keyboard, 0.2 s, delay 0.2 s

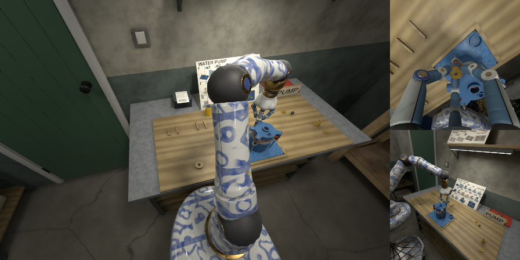R 312 537 528, 4 100 5, 54 2 -84, 19, tips 0 -17 146, 17 10 146, -13 8 146. Base. Camera 705, 0 77 64, 100 0 0

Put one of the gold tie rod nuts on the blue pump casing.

> e7 x15
